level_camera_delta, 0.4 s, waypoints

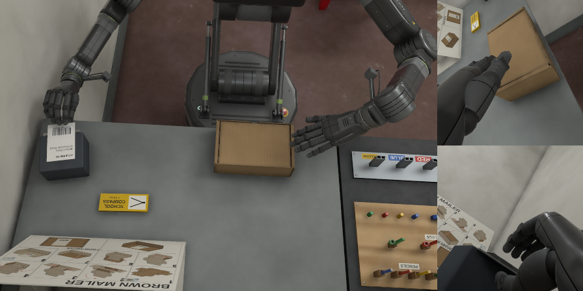R -407 1095 563, 0 24 -97, 0 -97 -24, 27, tips 15 26 124, 21 68 125, 4 68 125, -12 69 122, -27 72 109. L 329 1038 495, 4 100 1, 99 -4 13, 30, tips 56 -104 75, 26 -143 97, 4 -153 102, -17 -144 98, -39 -120 89. Base. Camera 1920, 3 91 41, 100 -3 0

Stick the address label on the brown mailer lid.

R500501489500500500501t500500500i500500500m500500500l500500500 L500500500500500500501t500500500i500500500m500500500r500501501l499496495 B500500500
